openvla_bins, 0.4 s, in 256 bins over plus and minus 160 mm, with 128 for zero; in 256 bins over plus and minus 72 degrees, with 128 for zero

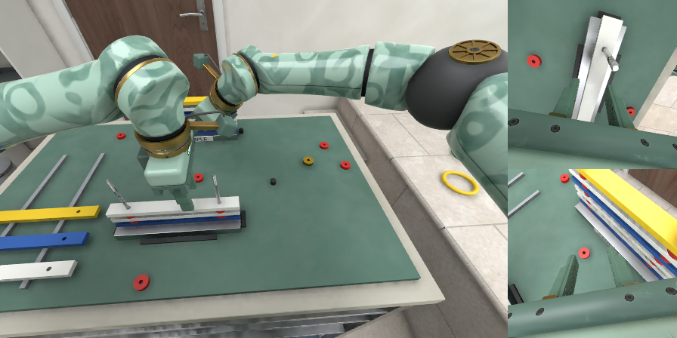R -139 -108 542, -60 29 74, 43 -66 61, 44. L -119 46 396, 1 68 74, 9 73 -67, 38. Base. Head -4 46. Camera 425, 0 -69 -73

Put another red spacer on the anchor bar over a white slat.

97 147 142 128 128 128 101 103 73 108 135 117 107 102 128 128 128 128 128
